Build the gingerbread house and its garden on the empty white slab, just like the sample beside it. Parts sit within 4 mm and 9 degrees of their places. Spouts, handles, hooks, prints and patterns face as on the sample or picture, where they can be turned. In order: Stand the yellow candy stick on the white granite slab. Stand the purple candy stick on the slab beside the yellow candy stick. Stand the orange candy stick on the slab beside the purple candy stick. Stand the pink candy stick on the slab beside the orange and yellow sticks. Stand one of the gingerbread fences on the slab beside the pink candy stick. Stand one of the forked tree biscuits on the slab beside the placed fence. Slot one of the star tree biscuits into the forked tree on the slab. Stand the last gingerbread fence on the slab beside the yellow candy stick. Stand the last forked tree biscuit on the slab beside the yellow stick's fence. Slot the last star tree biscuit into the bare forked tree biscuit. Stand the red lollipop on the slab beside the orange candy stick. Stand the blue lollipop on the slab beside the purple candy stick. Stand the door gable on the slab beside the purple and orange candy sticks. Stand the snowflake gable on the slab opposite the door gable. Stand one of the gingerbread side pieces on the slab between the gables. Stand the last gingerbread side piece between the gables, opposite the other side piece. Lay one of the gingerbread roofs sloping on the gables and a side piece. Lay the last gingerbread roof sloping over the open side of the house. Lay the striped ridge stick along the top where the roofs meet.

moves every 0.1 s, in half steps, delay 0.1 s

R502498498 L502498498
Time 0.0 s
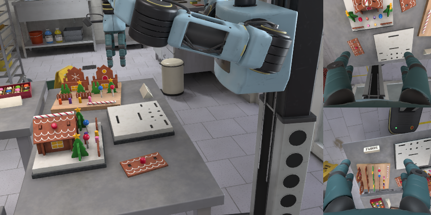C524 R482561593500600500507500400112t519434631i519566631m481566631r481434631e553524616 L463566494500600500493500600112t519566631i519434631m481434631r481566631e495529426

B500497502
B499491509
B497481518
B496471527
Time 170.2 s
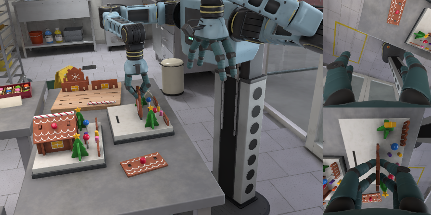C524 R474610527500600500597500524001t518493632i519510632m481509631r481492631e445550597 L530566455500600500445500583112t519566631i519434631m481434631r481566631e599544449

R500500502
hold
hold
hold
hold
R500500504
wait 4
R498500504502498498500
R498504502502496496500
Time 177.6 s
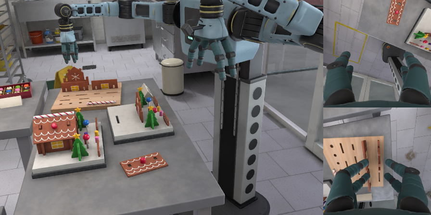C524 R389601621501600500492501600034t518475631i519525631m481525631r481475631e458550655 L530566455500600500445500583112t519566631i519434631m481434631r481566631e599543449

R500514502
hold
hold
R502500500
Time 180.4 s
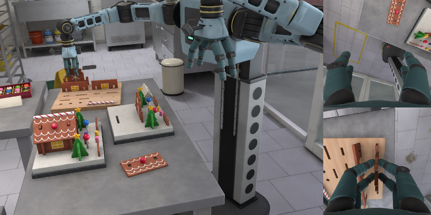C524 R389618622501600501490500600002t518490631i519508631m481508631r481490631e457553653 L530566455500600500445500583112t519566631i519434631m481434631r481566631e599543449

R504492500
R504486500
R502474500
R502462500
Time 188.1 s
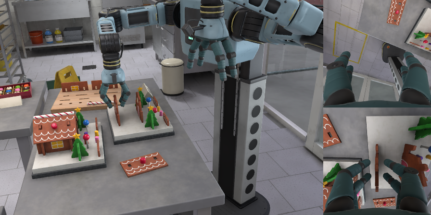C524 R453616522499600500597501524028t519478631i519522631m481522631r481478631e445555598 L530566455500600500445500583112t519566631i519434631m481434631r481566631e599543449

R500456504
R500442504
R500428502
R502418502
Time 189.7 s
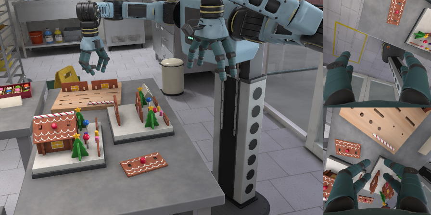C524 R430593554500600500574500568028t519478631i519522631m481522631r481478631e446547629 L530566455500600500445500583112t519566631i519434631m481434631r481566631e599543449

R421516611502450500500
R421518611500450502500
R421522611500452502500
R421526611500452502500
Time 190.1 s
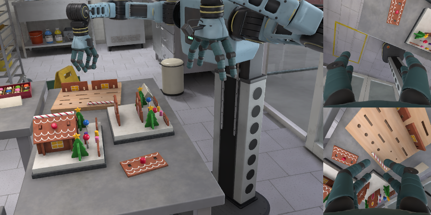C524 R417596572500600500552500585028t519478631i519522631m481522631r481478631e450548641 L530566455500600500445500583112t519566631i519434631m481434631r481566631e599543449

R423530609502452500500
R423536607502450500500
R425544605502450500500
R427552601500450502500
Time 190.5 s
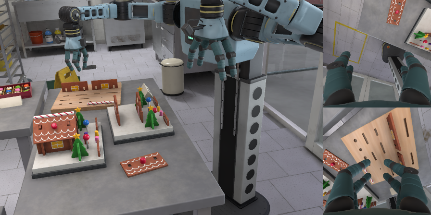C524 R404600589501600500528500596028t519478631i519522631m481522631r481478631e453550648 L530566455500600500445500583112t519566631i519434631m481434631r481566631e599543449

R437560593500454502500
R449570576500458502500
R464570552500466502500
R480560528500476502500
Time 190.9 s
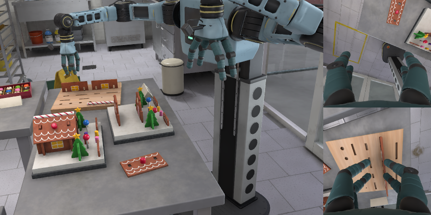C524 R393610605501600500502500600028t519478631i519522631m481522631r481478631e455552650 L530566455500600500445500583112t519566631i519434631m481434631r481566631e599543449

R492544512500486502500
R498526504
R502514500
hold
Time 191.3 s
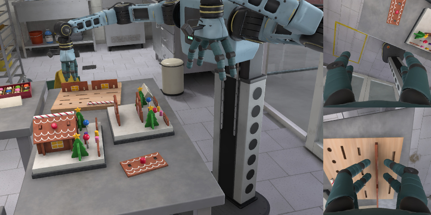C524 R390618608501600500491500600028t519478631i519522631m481522631r481478631e454554649 L530566455500600500445500583112t519566631i519434631m481434631r481566631e599543449

hold
hold
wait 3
R504498498
hold
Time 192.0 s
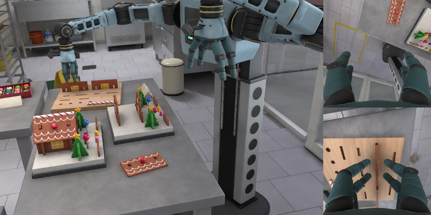C524 R390619608500600500491500600028t519478631i519522631m481522631r481478631e454555649 L530566455500600500445500583112t519566631i519434631m481434631r481566631e599543449

hold
R502498500
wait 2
R502508500t500505500i500495500m500495500r500505500
R502518500
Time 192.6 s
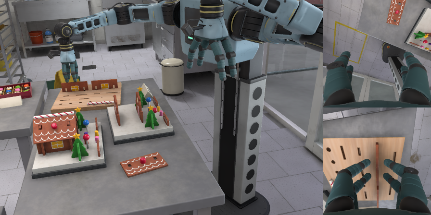C524 R390619608500600500491500600027t519478631i519522631m481522631r481478631e454555649 L530566455500600500445500583112t519566631i519434631m481434631r481566631e599543449

R502532500t500505500i500495500m500495500r500505500e494500492
R502538500t500505500i500495500m500495500r500505500
R500532502t500505500i500495500m500495500r500505500
R502522502t500505500i500495500m500495500r500505500
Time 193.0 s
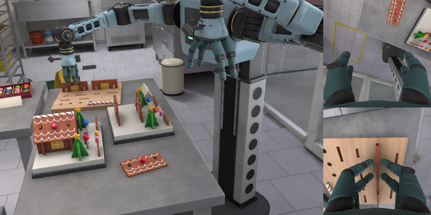C524 R390624608500600500491500600014t519485631i519516631m481516631r481484631e454555648 L530566455500600500445500583112t519566631i519434631m481434631r481566631e599543449

R502510502500500502500t500505500i500495500m500495500r500505500
Rt500505500i500495500m500495500r500505500
Rt500505500i500495500m500495500r500505500
Rt500500499i500499500m500499500r500505500
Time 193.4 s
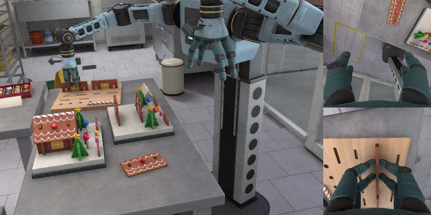C524 R390626608500600500491500600004t519491632i519511631m481511631r481490631e454555648 L530566455500600500445500583112t519566631i519434631m481434631r481566631e599543449

Rt500503498i500495498m500495498r500504498
Rt500508496i500488494m500488494r500510495
R502494500t500513494i500481490m500481490r500517490
R502486500t500513494i500480490m500480490r500518490
R502474500
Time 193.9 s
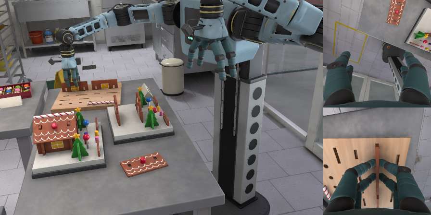C524 R390626608500600500491500600001t519492630i519509631m481509631r481492630e454555648 L530566455500600500445500583112t519566631i519434631m481434631r481566631e599543449

R502462500r500517491
R504446498500498500500
R508430492
R522410480502496500500
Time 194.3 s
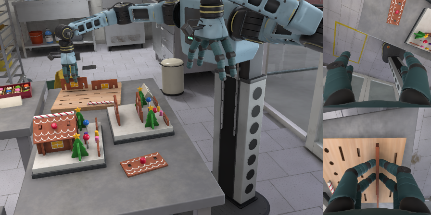C524 R390620608499600500490500600001t519492630i519509631m481509631r481492630e454554649 L530566455500600500445500583112t519566631i519434631m481434631r481566631e599543449

R536398464500496500500
R553398445500496500500
R567408429500496498500
R579426417500494498500
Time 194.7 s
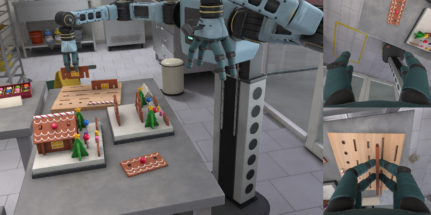C524 R396605602499600500488500599001t519492630i519509631m481509631r481492630e455551651 L530566455500600500445500583112t519566631i519434631m481434631r481566631e599543449

R587440409
R593456403500494498500
R597468399
R597478399500494498500e478490460
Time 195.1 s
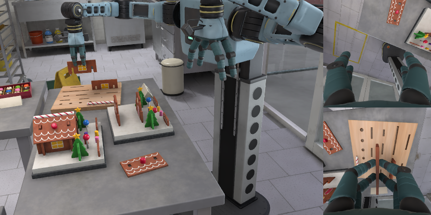C524 R409595587499600500485500599001t519492630i519509631m481509631r481492630e454549649 L530566455500600500445500583112t519566631i519434631m481434631r481566631e599543449

R599486397e476486454
R599494397500494498500e474490448
R599500397
R599506397500494498500
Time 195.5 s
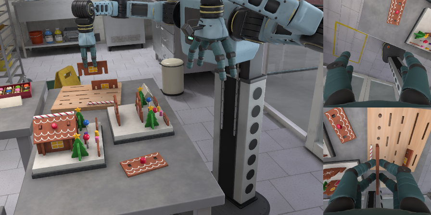C524 R424593570499600501482499598001t519492630i519509631m481509631r481492630e451547643 L530566455500600500445500583112t519566631i519434631m481434631r481566631e599543449

R599510397
R597516399498494500500
R597520399498494500500
R597528401
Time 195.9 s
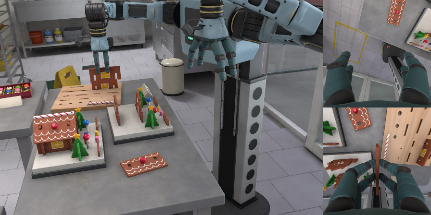C524 R440595554499600501480499598001t519492630i519509631m481509631r481492630e446547631 L530566455500600500445500583112t519566631i519434631m481434631r481566631e599543449

R595534403498494498500e487504398
R585542413
R571548427498496498500
R550546452
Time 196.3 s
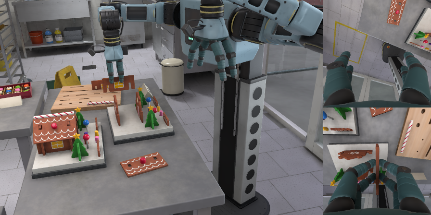C524 R454600538499600501477499597001t519492630i519509631m481509631r481492630e444548615 L530566455500600500445500583112t519566631i519434631m481434631r481566631e599543449

R528542474498498500500
R512530492
R502520500
hold
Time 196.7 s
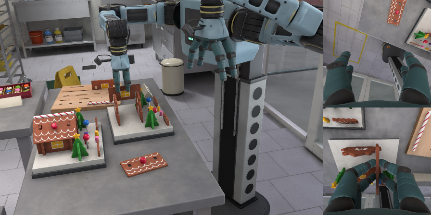C524 R459607533499600501476499597001t519492630i519509631m481509631r481492630e444551608 L530566455500600500445500583112t519566631i519434631m481434631r481566631e599543449

hold
R502502502
R502500502
hold
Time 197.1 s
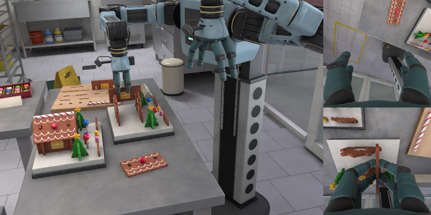C524 R459608533499600500476500597001t519492630i519509631m481509631r481492630e444551608 L530566455500600500445500583112t519566631i519434631m481434631r481566631e599543449

hold
hold
hold
R500500504
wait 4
R500500500
R500500498
R500504498
R502508500
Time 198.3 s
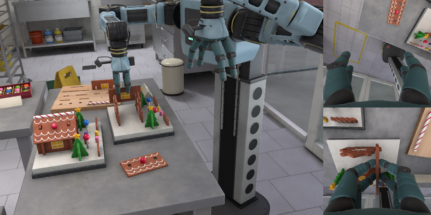C524 R459608533499600500476500597001t519492630i519509631m481509631r481492630e444552608 L530566455500600500445500583112t519566631i519434631m481434631r481566631e599543449

R502512502
R502514502
R502514502
R500514502t500511495r500518491
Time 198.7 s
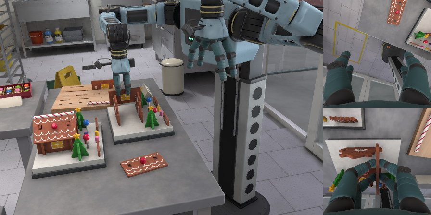C524 R459610533499600500476500597001t519492630i519509631m481509631r481492630e444552608 L530566455500600500445500583112t519566631i519434631m481434631r481566631e599543449

R500514502
R500514502
R502514502
R502514504
